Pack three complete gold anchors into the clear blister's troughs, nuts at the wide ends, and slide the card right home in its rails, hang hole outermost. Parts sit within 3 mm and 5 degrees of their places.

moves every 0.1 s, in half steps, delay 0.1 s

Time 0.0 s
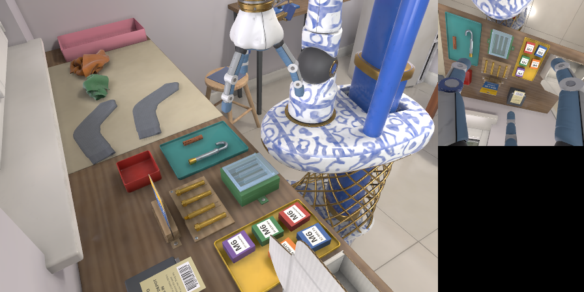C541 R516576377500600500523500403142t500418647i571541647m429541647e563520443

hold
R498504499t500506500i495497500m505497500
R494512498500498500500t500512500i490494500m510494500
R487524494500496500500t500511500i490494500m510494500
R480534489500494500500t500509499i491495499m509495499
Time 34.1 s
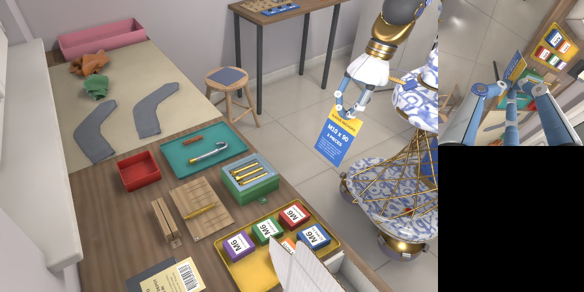C541 R575615402464592485417461460000t500493645i505504645m495504646e662527454

R507524525486502536500
R507526525486502536500
R506530521485500533500
R507534519486500531500
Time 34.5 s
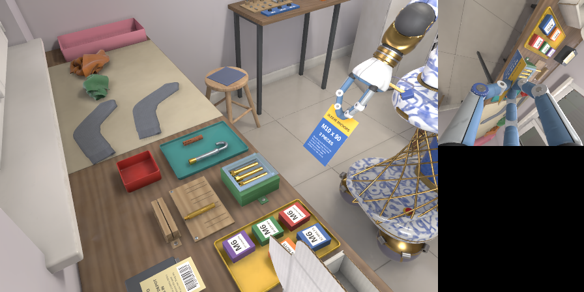C541 R576620408442578476430437466000t500493645i505504645m495504646e670525454

R505534516486500531500
R500530515485502535500e538540395
R492532518486504537500e519556388
R489538520486504537500e499574386
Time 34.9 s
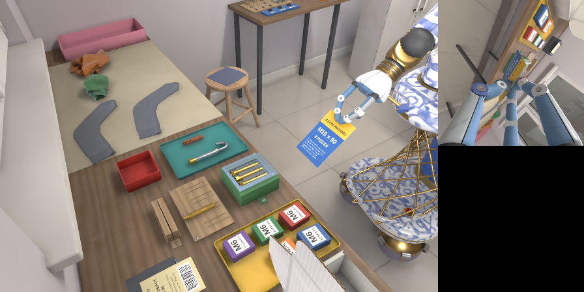C541 R576627410428562469444422474000t500493645i505504645m495504646e676529439

R489542515485502535500e482590385
R486544517485502535500
R483546513485500535500
R477550512485500535500
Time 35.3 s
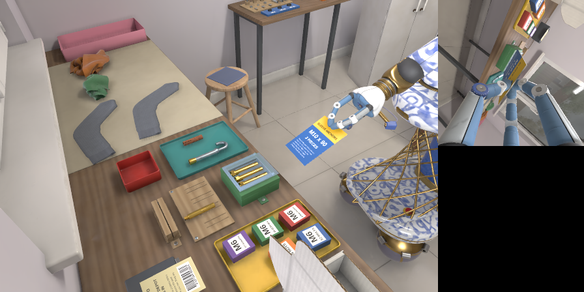C541 R573635414414538466465408484000t500493645i505504645m495504646e674547416

R471552512485502535500
R467552510485502533500
R468544509489500528500
R473534504491500520500e466588487
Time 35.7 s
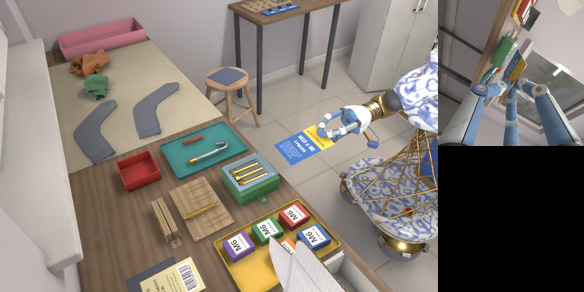C541 R567645416407512464490401495000t500493645i505504645m495504646e662576402

R485520501
hold
R500500500499500502500
hold
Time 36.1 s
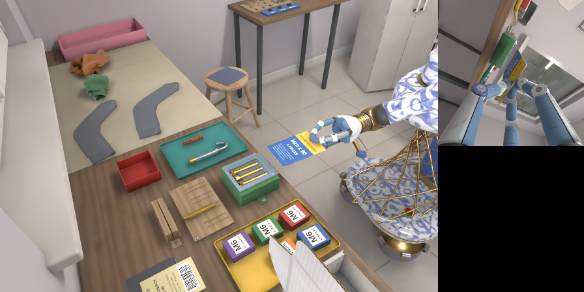C541 R563649417407502464499400499000t500493645i505504645m495504646e657588400

R500498500500500500500
R500498500
hold
hold
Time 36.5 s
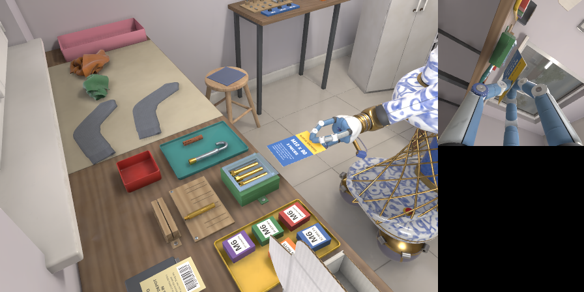C541 R563649417407501464499400499000t500493645i505504645m495504646e657587400

R484506491498500499500
R469514484499502497500
R471514486499502497500
R480506489
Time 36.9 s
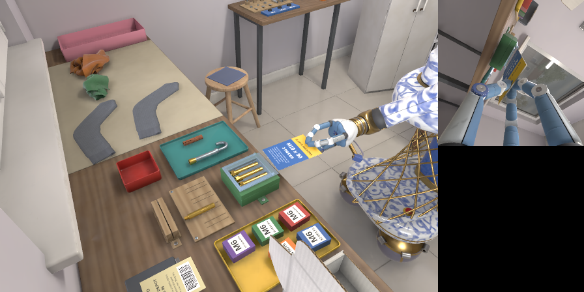C541 R559651415407502465498400500000t500493645i505504645m495504646e656588401

R483504493
R485502493
R487500494
R491500495
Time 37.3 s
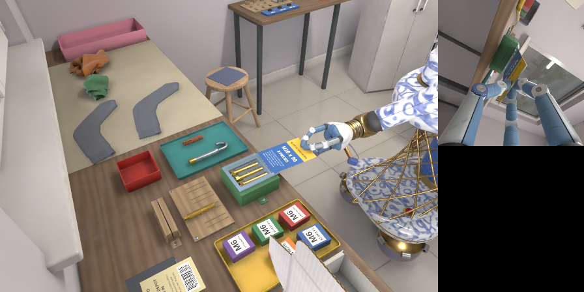C541 R555652413407502464498400500000t500493645i505504645m495504646e654589401

R496500492
R501500492498500499500
R496500492
R490500497500498500500
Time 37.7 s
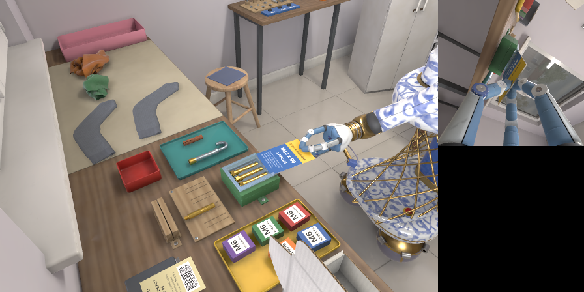C541 R555652411407502465498400501000t500493645i505504645m495504646e653589401

R485502501500494500500
R481502507499490502500
R478500510499488502500
R480500510499488502500e474522510
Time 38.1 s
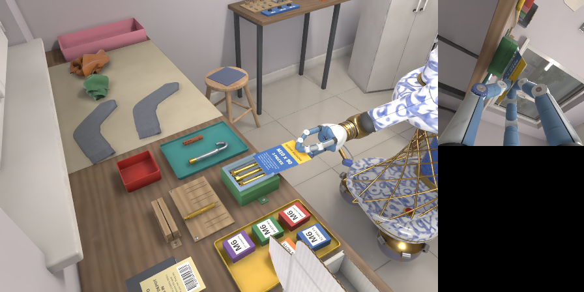C541 R551652412409501459499400501000t500493645i505504645m495504646e649591403

R487502506500490500500e486518504
R492500504e493512502
R497500501500498500500e495504503
hold
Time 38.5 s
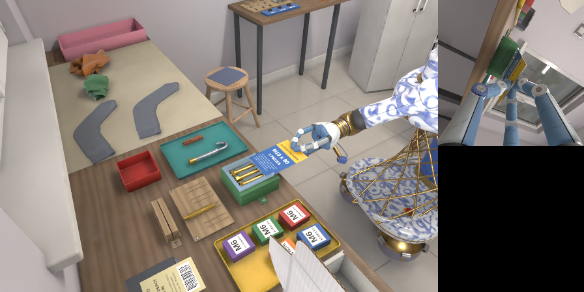C541 R549653413411500455499400501000t500493645i505504645m495504646e647594404

hold
hold
R489500494
R475502488
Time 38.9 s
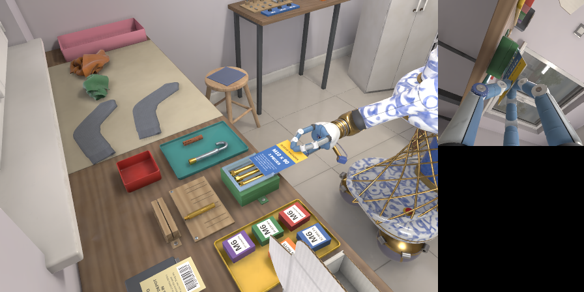C541 R549653413411500455499400501000t500493645i505504645m495504646e646594404

R462502481499500502500
R455500477
R454498475
R455498477
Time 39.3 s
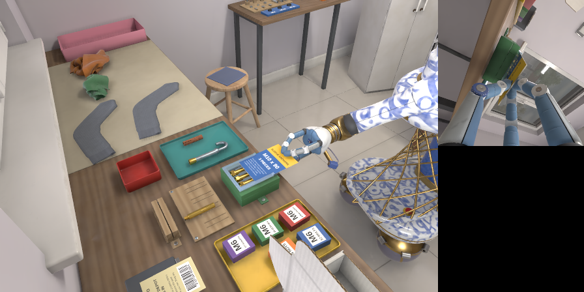C541 R540653408411499455500400501000t500493645i505504645m495504646e644595405

R460500481
R468500483e492508504
R476500488
R484500491
